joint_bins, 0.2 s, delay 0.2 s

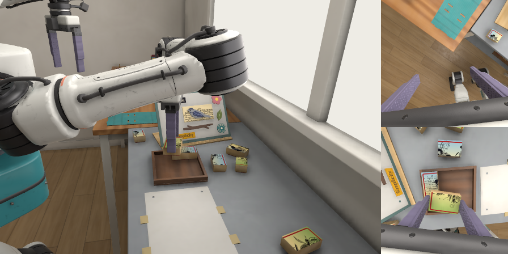R joints 115 50 -109 108 -75 86 -67, 435 -236 81, 0 -1 -100, -85 -52 1, 73. L joints 131 44 -103 95 -59 103 -129, 427 227 244, 0 0 -100, 0 -100 0, 128. Torso joints 208. Base. Camera -113 -662 422, 77 51 -39, 56 -82 3

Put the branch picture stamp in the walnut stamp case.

125 126 128 129 126 125 126 126 128 129 128 128 128 128 128 255 128 128 128 128
